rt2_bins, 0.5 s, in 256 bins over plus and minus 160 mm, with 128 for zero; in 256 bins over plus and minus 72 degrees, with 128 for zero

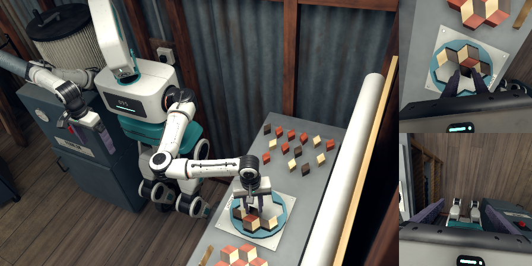R 370 42 1174, 0 0 -100, 0 -100 0, 128. L 268 610 926, 0 0 -100, 50 -87 0, 37. Base. Camera 877 923 2073, -55 -43 -71, -47 87 -16

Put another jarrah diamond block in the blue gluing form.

0 128 128 128 128 128 128 0 111 124 138 128 128 128 164 128 128 128
